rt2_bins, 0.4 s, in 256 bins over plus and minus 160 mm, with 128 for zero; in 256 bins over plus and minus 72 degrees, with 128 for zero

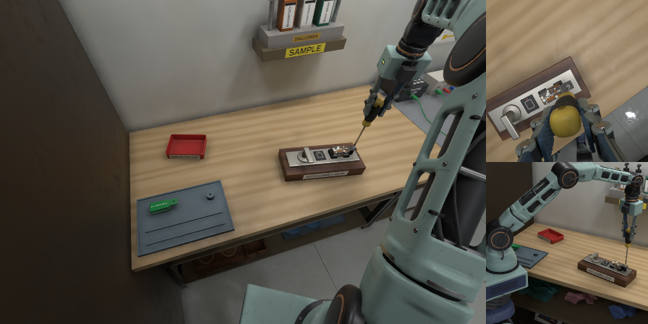R 653 -125 272, 5 2 -100, 10 -99 -1, 31. Base. Head 12 51. Camera -6 150 736, 61 13 -78, 21 -98 0

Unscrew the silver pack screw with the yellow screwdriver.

0 129 130 128 128 128 38 255 128 128 128 128 128
